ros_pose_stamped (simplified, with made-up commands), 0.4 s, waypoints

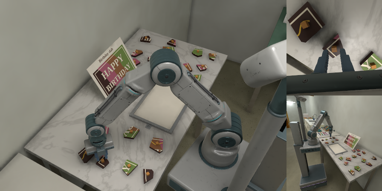R 440 319 53, 0 0 -100, -54 -84 0, 25. Base. Camera -106 705 1124, 43 -53 -73, -78 -63 0
pose: {position: {x: 0.4398, y: 0.3191, z: 0.0527}, orientation: {x: -0.959, y: 0.284, z: 0.000, w: 0.000}}
gripper: {position: 0.0248}
base: {forward: 0.0000, left: 0.0000, turn_left: 0.000}

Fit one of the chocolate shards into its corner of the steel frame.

pose: {position: {x: 0.4392, y: 0.3193, z: 0.0300}, orientation: {x: -0.959, y: 0.283, z: 0.000, w: 0.000}}
